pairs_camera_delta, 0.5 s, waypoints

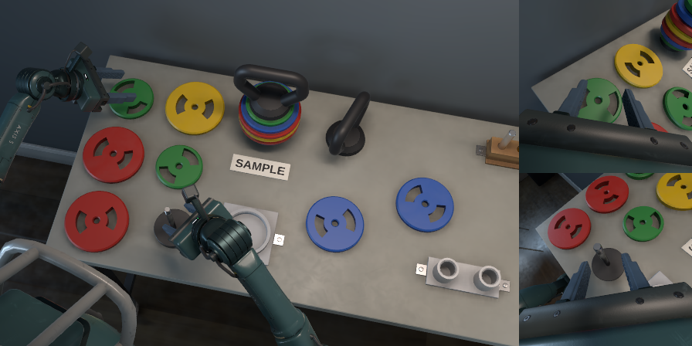R -157 90 1286, -51 -13 85, 66 -69 30, 50. L -299 -192 1445, 68 -8 73, 47 81 -35, 56. Base. Camera 1335, 1 -39 -92

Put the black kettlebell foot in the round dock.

R: position x=-7 y=-2 z=+7 rotation rx=-0.4 ry=-0.3 rz=+0.1 grip=-5 | L: position x=-1 y=-7 z=+11 rotation rx=+0.0 ry=-1.6 rz=-0.5 | base forward=+0 left=+0 turn_left=+0.0
